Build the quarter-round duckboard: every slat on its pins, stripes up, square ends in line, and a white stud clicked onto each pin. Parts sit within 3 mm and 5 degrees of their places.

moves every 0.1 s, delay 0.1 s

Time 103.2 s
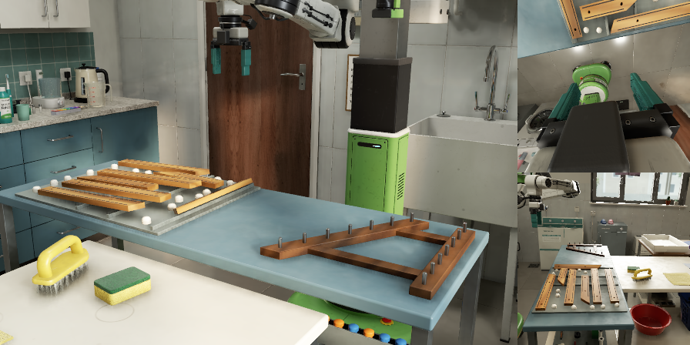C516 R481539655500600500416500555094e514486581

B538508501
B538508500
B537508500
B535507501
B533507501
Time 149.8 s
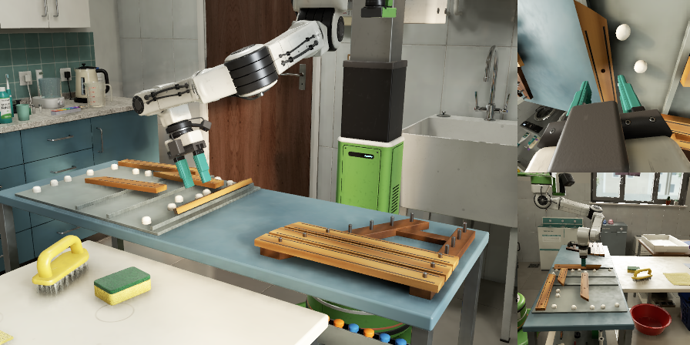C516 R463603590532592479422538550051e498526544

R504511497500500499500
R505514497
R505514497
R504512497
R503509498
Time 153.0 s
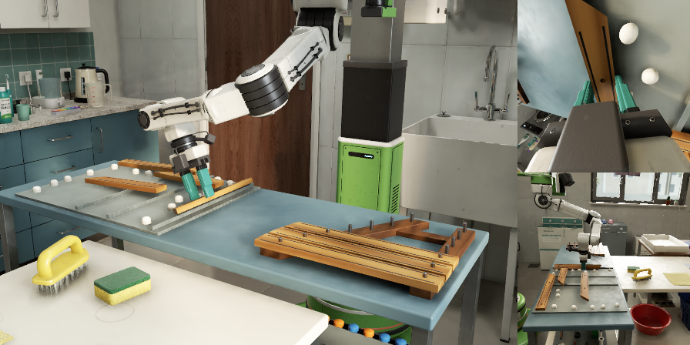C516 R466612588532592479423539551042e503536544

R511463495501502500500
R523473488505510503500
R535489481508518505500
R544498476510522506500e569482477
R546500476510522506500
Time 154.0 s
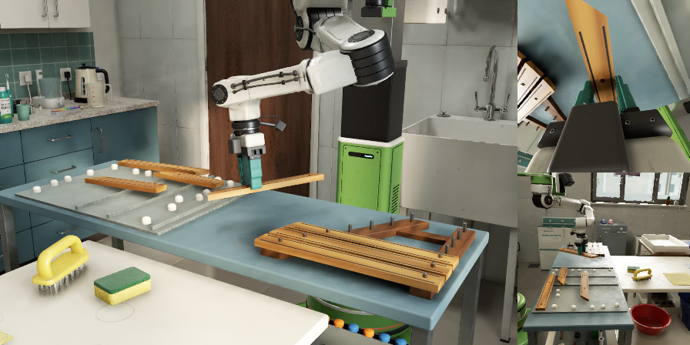C516 R500600570507599491458512590042e562518533

R547500476507521504500e590511547
R549499475504521502500e575505549
R549500474501521500500e560501547
R550500474500522499500e548490542
R550500475500522499500e541490542
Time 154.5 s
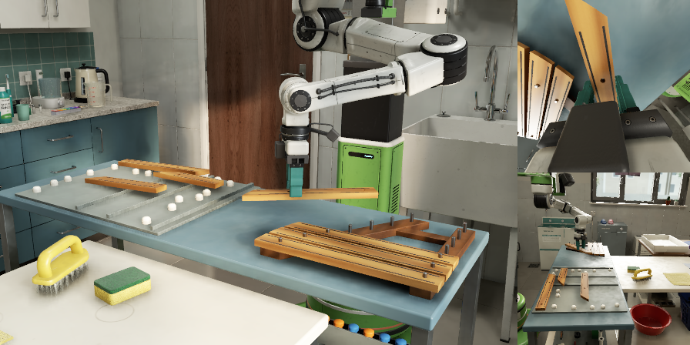C516 R526600557500600500496500600042e606521556

R550499474500522499500e536487540
R549499474500522500500
R549500474500522500500
R549500475500521499500
R542503478499518499500
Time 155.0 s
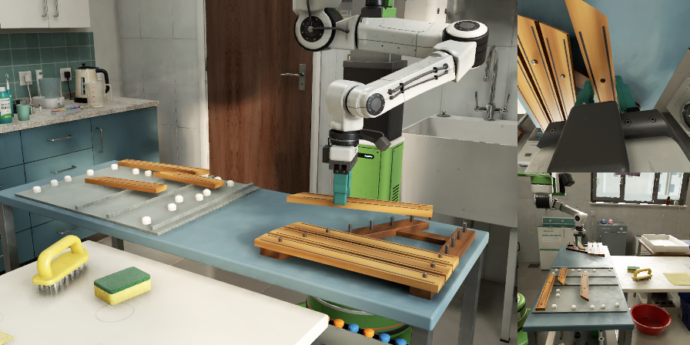C516 R552600544500600500535500594042e623513576

R533507483499514500500
R522510489500508500500
R511510494500503499500
R504506498
hold
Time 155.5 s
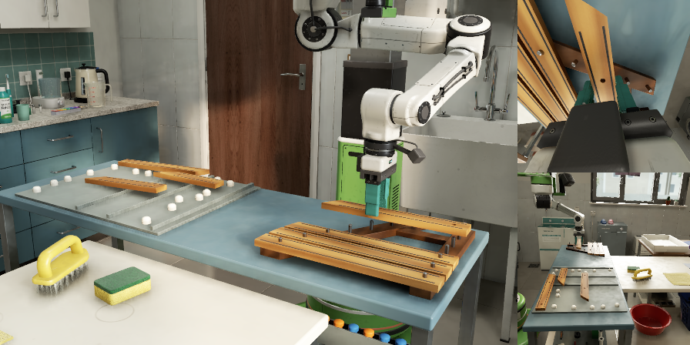C516 R568604536501600500554500584042e626511583

hold
hold
R500499500500501500500
hold
hold
R500502500500500501500
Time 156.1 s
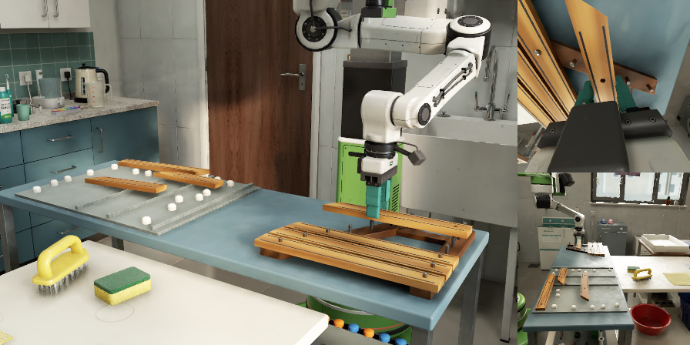C516 R568604536501600500555500584042e626511583

R500504500
R500504500
R500503500
R500504500
R500504500
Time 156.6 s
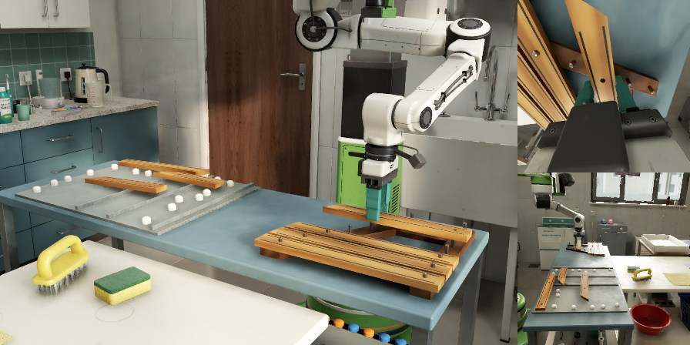C516 R568606536500600500555500584042e626513583

R499504500
R500503500
R500502500
R500500500
hold
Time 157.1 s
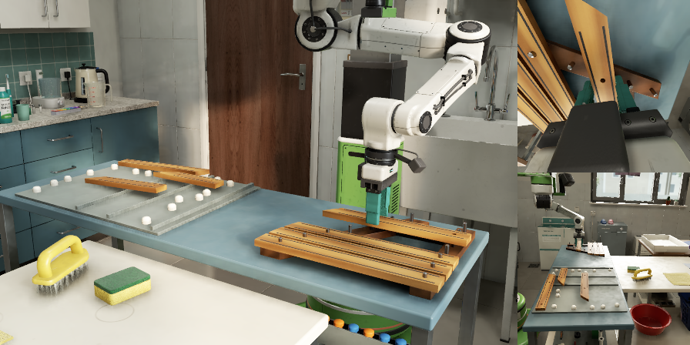C516 R568608536500600500555500584042e626514583

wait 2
R500501500
R500503500
R500506500
R500508500
R500507500
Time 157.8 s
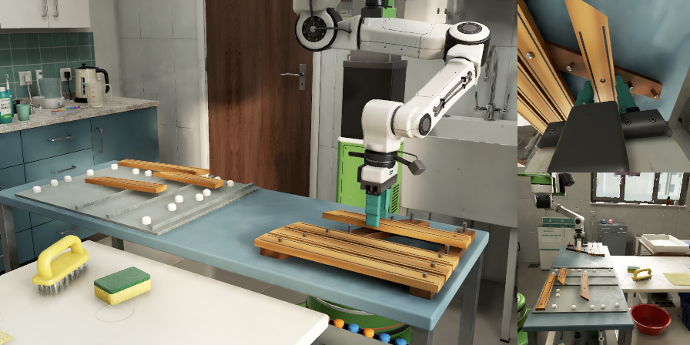C516 R568610536500600500555500584042e626515583

R500505500
hold
hold
R500500500500500500510
hold
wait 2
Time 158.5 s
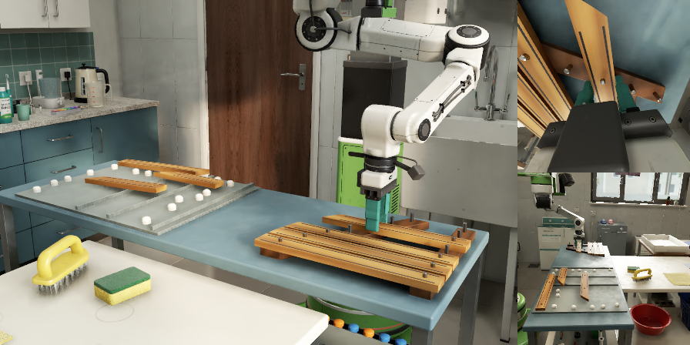C516 R568612536500600500555500584042e626517582

hold
R500500501
hold
hold
hold
R500492500
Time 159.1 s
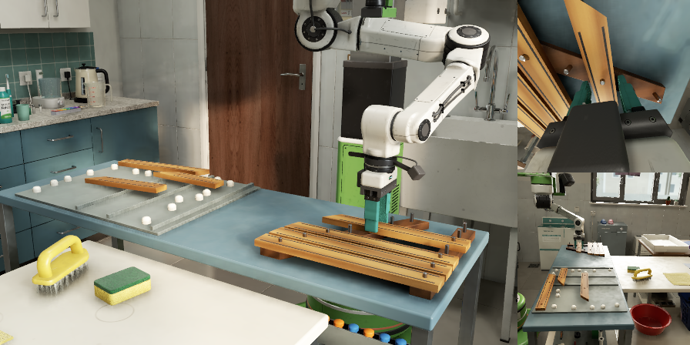C516 R568612536500600500555500584052e626517582

R499484501e501486499
R493474506
R483470512
R470479522
R460492530
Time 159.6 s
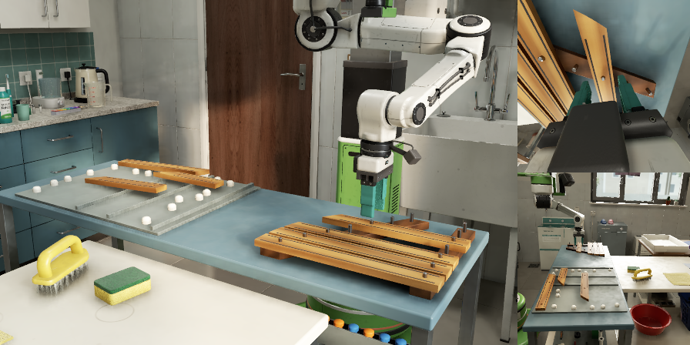C516 R565602538500600500555500584052e626510582

R455499534
R455500534
R454500534
R454499534
R455499535500500499500
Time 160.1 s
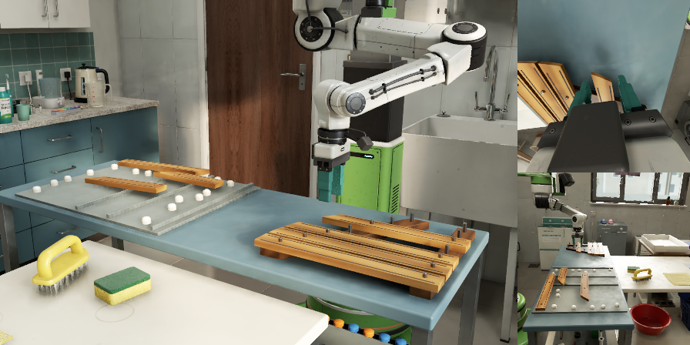C516 R542600555500600500555500584052e619516570

R456500535
R456500536
R456500536
R457500537
R458500538
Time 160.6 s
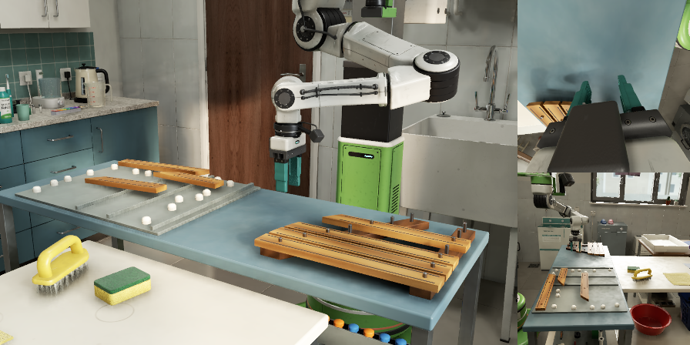C516 R518600574501600500555500584052e596532551

R458499538499499500500
R458499539e421525482
R459500540e416512484
R460500540e413503489
R461500540e416504500
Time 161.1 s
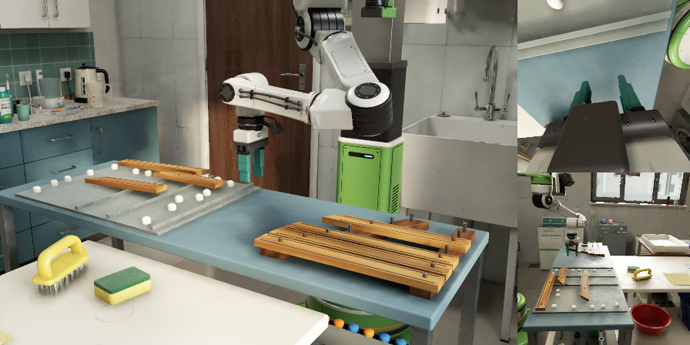C516 R495600594501600499554500584052e556546540

R461500541500500499500e418502506
R461500542e422503516
R462499542e431505523
R463500542e434497525
R462500542e438495528
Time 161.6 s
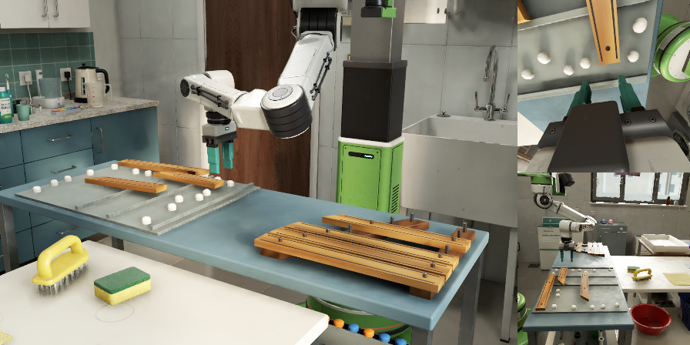C516 R474600616503600498554500584052e514548545

R462500542e445500534
R462499543e452503537
R462499542500500500500e456501539
R462500541e460499540
R462500541e463497541
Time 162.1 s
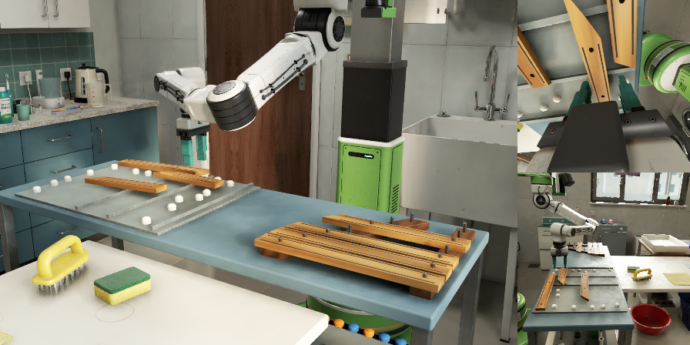C516 R454600638503600498554500584052e484547563

R462500542
R462499542
R462500540
R464501537
R469502532500500500500e481491538
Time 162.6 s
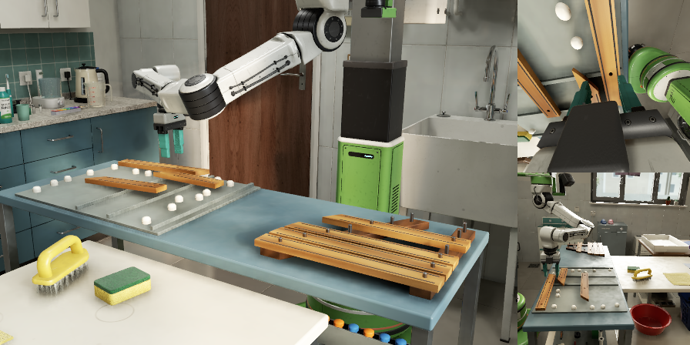C516 R434600660504600498554500584052e466545586

R478505522e488493526
R487507511500500501500
R494505503
hold
hold
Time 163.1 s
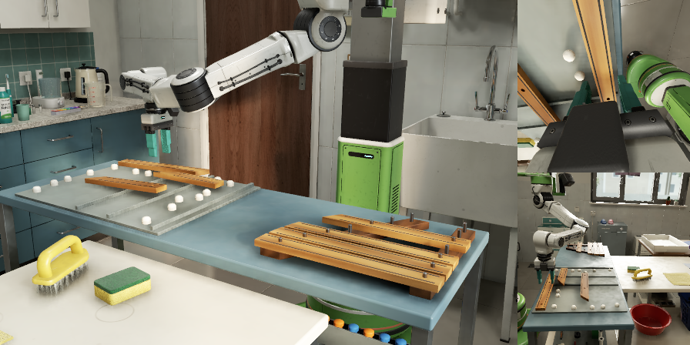C516 R424603671504600498554500584052e460543599

hold
hold
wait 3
R500503500
R500507500
R501512500
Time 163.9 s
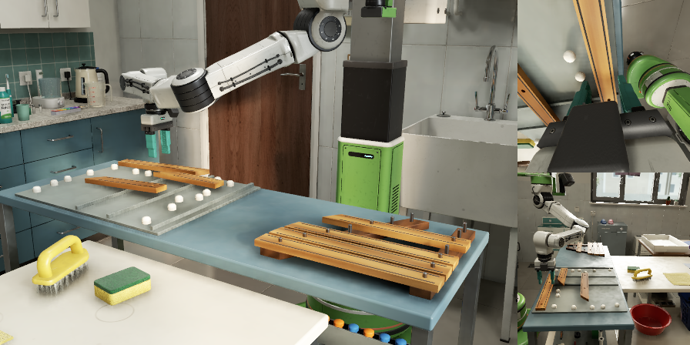C516 R424604670503600498554500584052e461543599

R501515500
R501516499
R500513499
R500510500
R501508500
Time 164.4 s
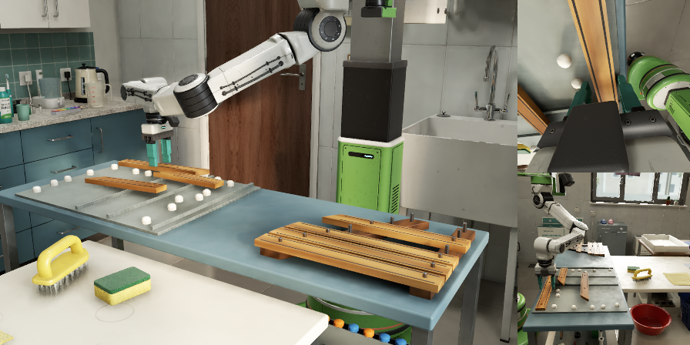C516 R424611670504600498554500584052e462547599

hold
R500501500
hold
R500500500500500500460
R500500500500500500460
R500499500500500500460
R500499500
hold
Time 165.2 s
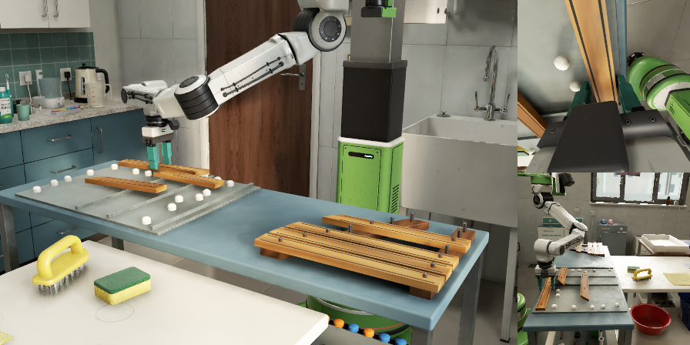C516 R424613670504600498554500584052e463548600

R500500500500500500460
R500500500500500500490
R500500500500500500490
R500500500500500500490
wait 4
R500492500
R501483499
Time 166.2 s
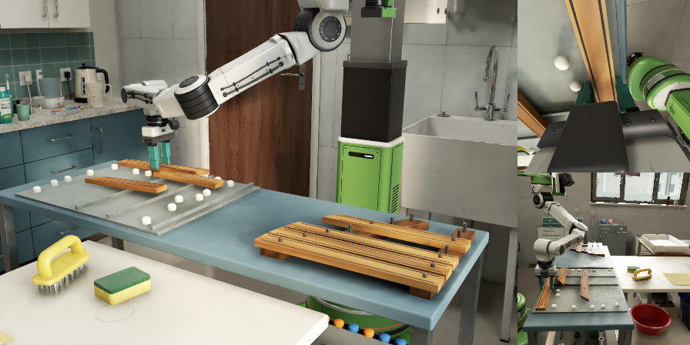C516 R424613670503600498554500584041e463548600

R504471495500499500500e496487490
R510465489500496500500e499486482
R520474477500487500500e509497471
R529490466500478500500e521510461
R535499459500474500500e529517456
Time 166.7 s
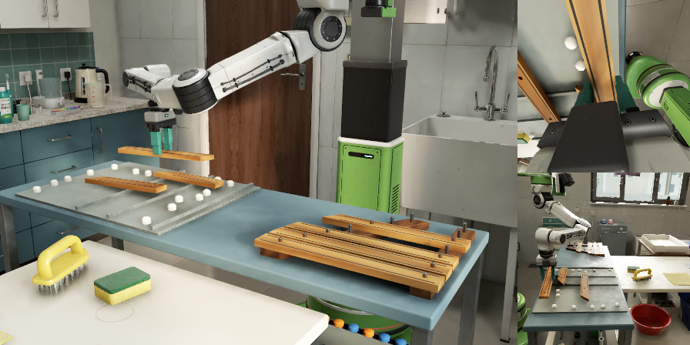C516 R428600665503600498546500589041e463544592

R536499457500474500500e533515455
R537500456499474500500e532504454
R537500456499474500500e535501455
R538500456500475500500e538496455
R538500456500475500500e542494456
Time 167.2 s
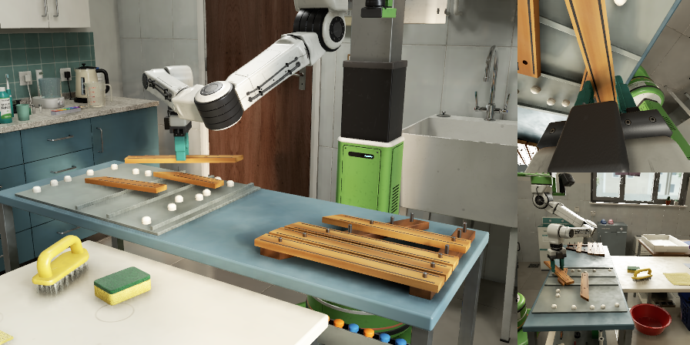C516 R447600643502600499500501600041e480549568

R537500455500474500500e548498460
R537500456500474499500e555504465
R538500456500474499500e561506469
R539500457499474500500e565504473
R539500457499474500500e569501477
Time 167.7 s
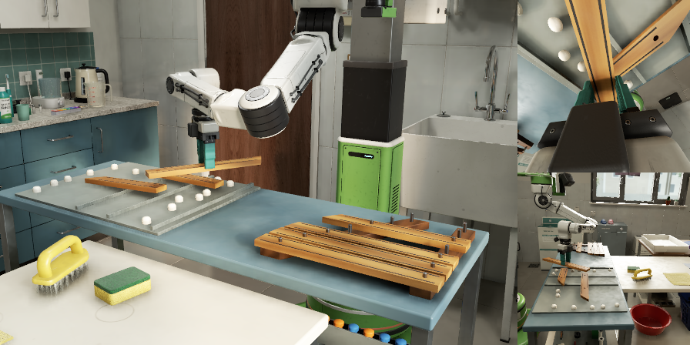C516 R467600619501600501454500589041e508549548

R538499457500475500500e573497482
R539500457500475500500e577495487
R539500458500475500500e579492494
R539500458499475500500e579490501
R539499458499475500500e579486507
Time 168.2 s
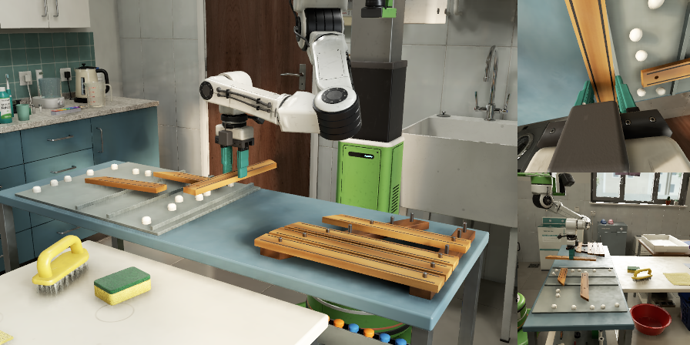C516 R488600597500600501419500559041e548548540

R540499459500475500500e578484515
R541499459500475500500e574483522
R541500459500475499500e569483527
R541500460500475499500e562483531
R541499460500475500500e556484535
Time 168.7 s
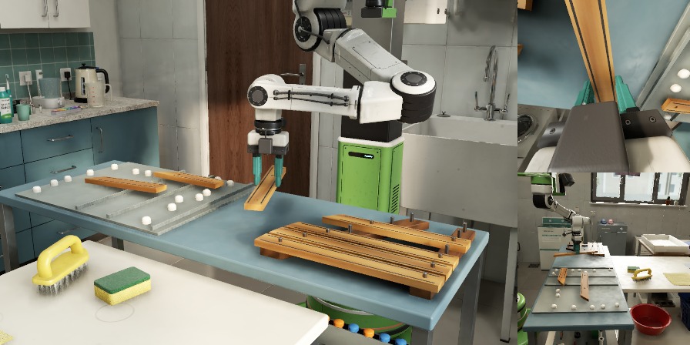C516 R510600575500600500401500516041e589540549

R541499460499475500500e549489538
R541499460499475500500e541496540
R542500461500475500500
R542500461500475500500
R542499460499476499500
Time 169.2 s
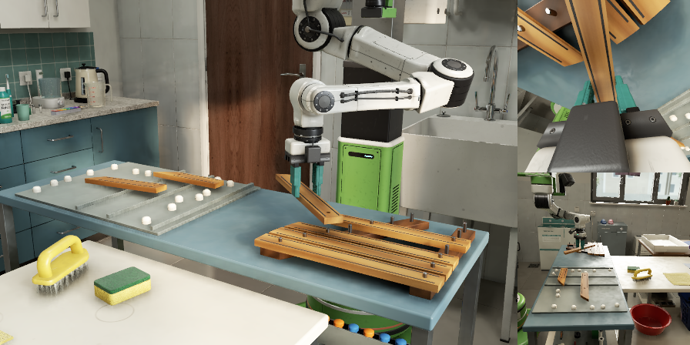C516 R532600554499600500405500470041e613535570

R542499461500476499500
R542500461500475500500e512495518
R541500461499475500500e509496514
R540500462499476500500e505498509
R534503468500481500500e502501505
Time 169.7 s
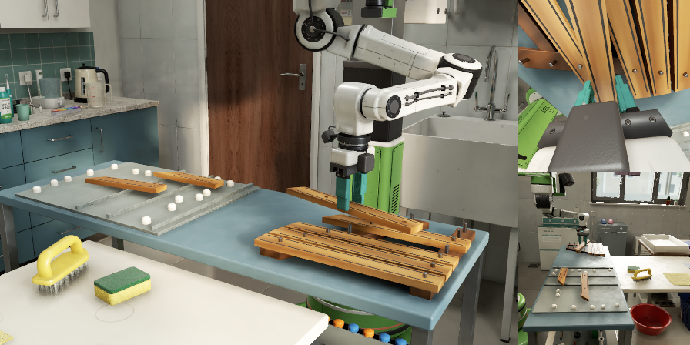C516 R555600533500600500428500430041e621533581

R526507476500486500500e500503502
R516510485499492499500
R508510492
R503506497
hold
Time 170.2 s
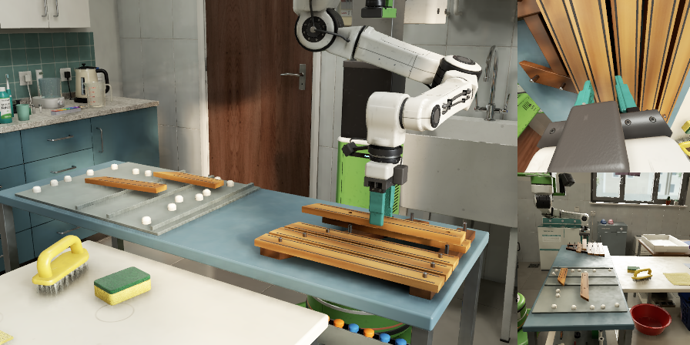C516 R567604522500600500446500416041e622534583

hold
R499499500
hold
hold
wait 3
R500501500
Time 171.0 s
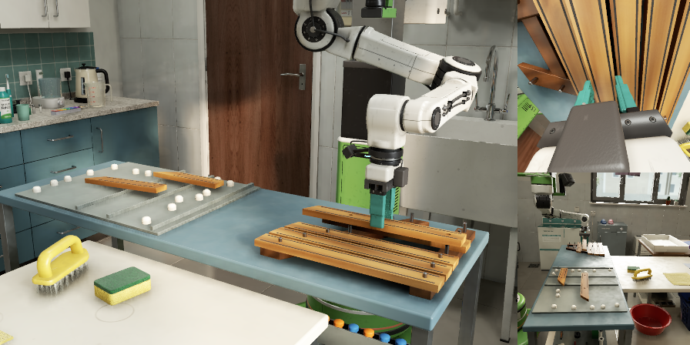C516 R567604521500600500445500416041e621535583

R500503500
R500504500
R500504500
R500504500
R500503500
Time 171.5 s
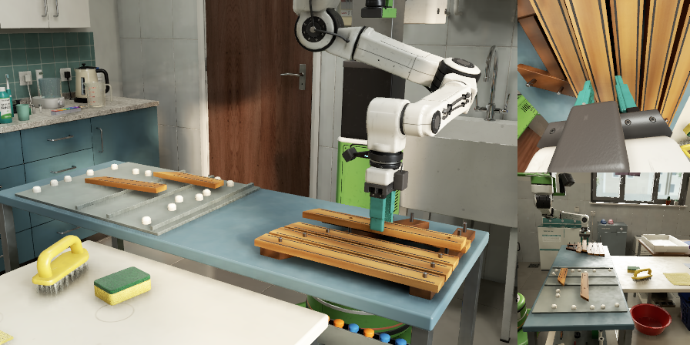C516 R567606521500600500445500416041e621536583

R500503501
R500504501
hold
hold
hold
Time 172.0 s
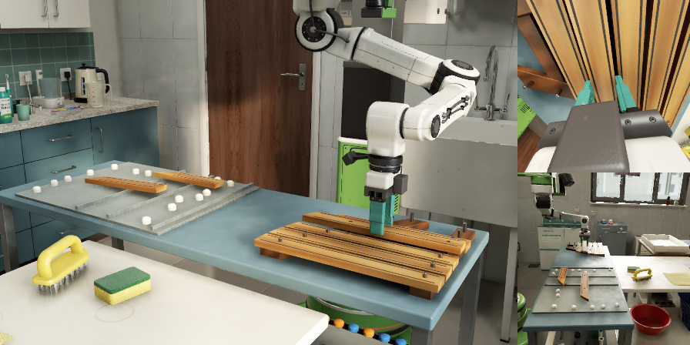C516 R567608522500600500445500416041e621537583

R500502500
R500504500
R500505500
R500504500
hold
R500500500
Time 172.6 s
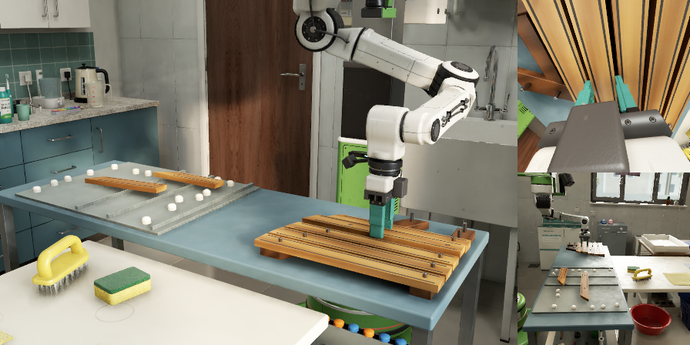C516 R567610522500600500445500416041e620538583

R500500500
hold
hold
R500499500500500500510
hold
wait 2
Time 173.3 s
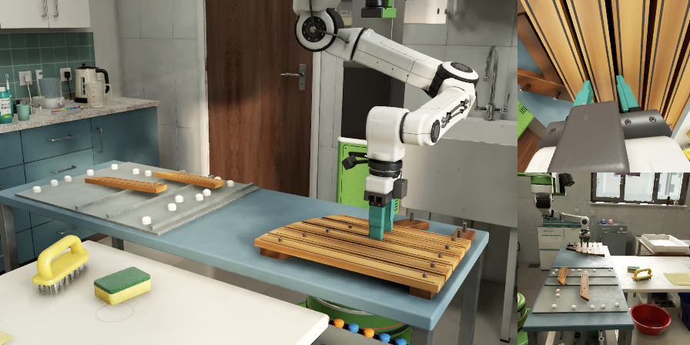C516 R567610521500600500445500416050e620538583

hold
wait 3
R500492500
R499484501
R494476506500504500500e504486498
R486473513501510500500e504483496
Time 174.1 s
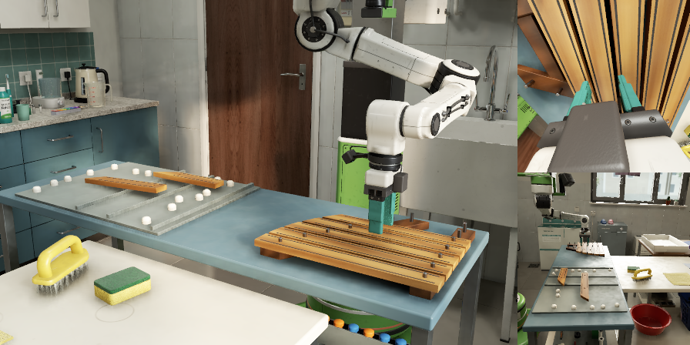C516 R567606522500600500445500417051e621537583

R474480522500519500500e501489495
R464492531500528501500e498495493
R459499536501532500500e495498488
R458500538501533500500e491498483
R457500538500533500500e487499479
